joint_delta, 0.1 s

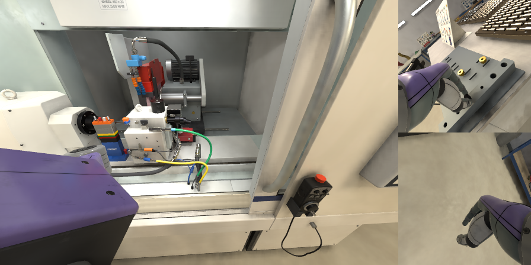R joints -26 11 12 86 -5 -51 33, 59 -372 640, -48 4 -88, 68 -62 -39, 13, tips 14 27 125, 15 67 125, 6 43 74, -10 40 66. L joints 53 56 128 88 -100 -68 60, -245 589 984, -3 -2 -100, 91 42 -4, 1, tips 15 -35 124, 16 -58 125, 7 -44 68, -10 -40 59. Torso joints 539. Base. Head 37 31. Camera 75 54 1457, 68 52 -52, 60 -80 0

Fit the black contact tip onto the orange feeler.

R500500500500500500500499t500501500i500499499m500500500r500500500 L517507456520499473473499t501488496i502511496m500500498r500499498 B500500500
